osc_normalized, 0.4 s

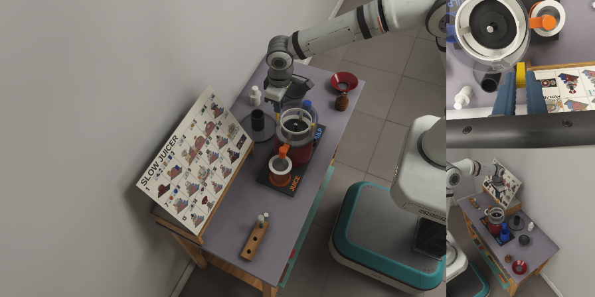R 579 140 345, 0 0 -100, 4 100 0, 11. Camera 349 774 1177, 33 -43 -84, -89 -45 -12

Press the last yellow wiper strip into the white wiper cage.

[0.039, -0.273, -0.071, 0.000, 0.000, 0.000, 1.00]
